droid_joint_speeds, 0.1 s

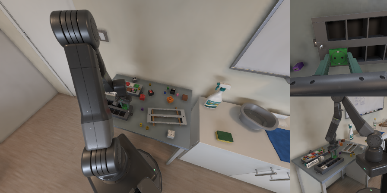R joints 34 45 108 0 26 27, 343 -273 49, 0 0 -100, 88 48 0, 41. Torso joints 479. Base. Head -43 50. Camera -112 -55 736, 47 -44 -77, -69 -73 0

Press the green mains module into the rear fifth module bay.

[0.00, 0.00, 0.00, 0.00, 0.00, 0.00, 0.53, 0.000, 0.000, 0.000, 0.00, 0.00, 0.00]
